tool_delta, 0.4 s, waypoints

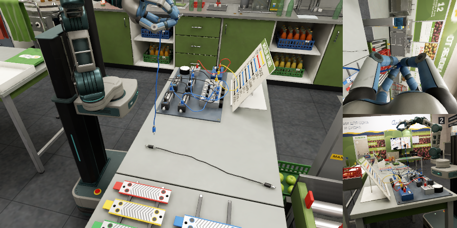R 5 188 764, 94 29 -20, 6 -68 -74, 14, tips 0 -20 154, 15 0 153, 0 13 153, -16 0 154. Base. Camera 1584, 0 59 81, 100 1 0

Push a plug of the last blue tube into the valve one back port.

R500500500500500500486t499512493i493493496m495498499r519494487 B500500500
